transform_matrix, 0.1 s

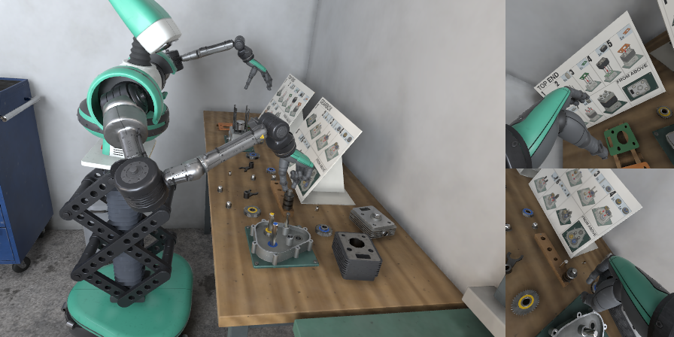R 513 -317 126, 0 0 -100, 86 51 0, 7, tips 15 30 124, 15 63 125, 6 42 73, -10 40 66, -21 39 59. L 502 486 225, 0 -1 -100, -99 -16 0, 96, tips 15 12 123, 21 -106 124, 4 -106 125, -13 -107 122, -28 -104 102. Base. Camera 280 -1146 574, 13 89 -43, 99 -10 10
right matrix: -0.506 0.862 -0.004 0.513 0.862 0.506 0.002 -0.317 0.004 -0.003 -1.000 0.126; gripper: 0.007; thumb: 0.015 0.030 0.124; index: 0.015 0.063 0.125; middle: 0.006 0.042 0.073; ring: -0.010 0.040 0.066; little: -0.021 0.039 0.059
left matrix: 0.156 -0.988 -0.003 0.502 -0.988 -0.156 -0.006 0.486 0.005 0.004 -1.000 0.225; gripper: 0.096; thumb: 0.015 0.012 0.123; index: 0.021 -0.106 0.124; middle: 0.004 -0.106 0.125; ring: -0.013 -0.107 0.122; little: -0.028 -0.104 0.102
base: 0.000 0.000 0.000

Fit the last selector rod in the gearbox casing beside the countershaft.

right matrix: -0.506 0.863 -0.001 0.521 0.863 0.506 0.005 -0.270 0.005 0.001 -1.000 0.117; middle: 0.006 0.043 0.073
left matrix: 0.156 -0.988 -0.002 0.502 -0.988 -0.156 -0.007 0.486 0.006 0.003 -1.000 0.225
